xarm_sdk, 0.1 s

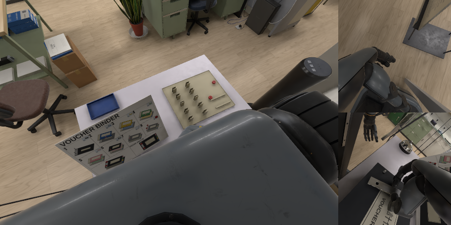R 151 -30 765, 1 2 -100, -10 99 2, 5, tips 17 30 107, 25 58 109, 6 44 67, -13 40 59. L -86 326 582, 69 -11 -72, 56 -54 62, 96, tips 17 13 122, 29 -106 123, 6 -107 125, -18 -107 121. Base. Head -25 66. Camera 104 -25 1502, 37 -17 -91, -42 -91 0
right.set_servo_cartesian([151.0, -29.7, 765.4, 178.9, 0.8, -174.3])
right.set_gripper_position(43)
right.move_thumb(17.5, 29.8, 107.2)
right.move_index(25.0, 58.2, 109.0)
right.move_middle(5.6, 44.0, 67.3)
right.move_ring(-13.3, 40.2, 59.1)
left.set_servo_cartesian([-86.3, 325.6, 581.9, 139.0, -18.2, 61.2])
left.set_gripper_position(850)
left.move_thumb(16.9, 12.7, 121.9)
left.move_index(29.1, -106.0, 123.5)
left.move_middle(5.6, -106.9, 124.6)
left.move_ring(-18.0, -107.0, 121.0)
base.move(0.0, 0.0, 0.0)
head.move(-25.0, 66.0)

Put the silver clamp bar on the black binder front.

right.set_servo_cartesian([151.8, -27.5, 773.0, 178.9, 0.8, -175.3])
right.set_gripper_position(0)
right.move_thumb(18.3, 33.1, 105.9)
right.move_index(25.0, 54.3, 107.6)
right.move_middle(5.6, 44.2, 65.4)
right.move_ring(-13.2, 41.2, 58.3)
left.set_servo_cartesian([-86.4, 325.6, 582.0, 139.0, -18.2, 61.2])
left.move_thumb(16.8, 12.6, 122.0)
left.move_index(29.1, -105.9, 123.5)
